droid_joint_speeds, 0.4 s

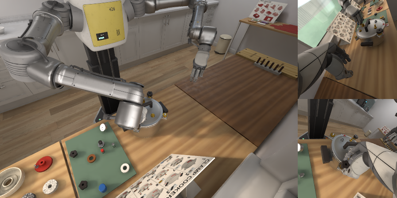R joints 79 45 -85 78 129 -72 -90, 636 -151 157, 0 -2 -100, -60 80 -1, 24, tips 15 30 134, 27 71 135, 6 69 135, -11 46 60. L joints 72 80 -83 119 89 -34 -2, 603 271 231, 0 0 -100, -57 82 0, 32, tips 15 -27 135, 26 -74 136, 7 -75 136, -11 -43 71. Torso joints 803. Base. Camera 956 -342 703, -55 44 -71, 61 79 2

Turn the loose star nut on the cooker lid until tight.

[0.10, 0.30, -0.27, 0.50, -0.09, 0.90, 0.97, 0.92, 0.000, 0.000, 0.000, 0.000, 0.000, 0.000, 0.000, 0.000, 0.000, 0.000, 0.000, 0.000, 0.01, 0.01, 0.01, 0.00, 0.03, -0.02, -0.02, 0.70, 0.000, 0.000, 0.000, 0.000, 0.000, 0.000, 0.000, 0.000, 0.000, 0.000, 0.000, 0.000, -0.010, 0.000, 0.000, 0.000]
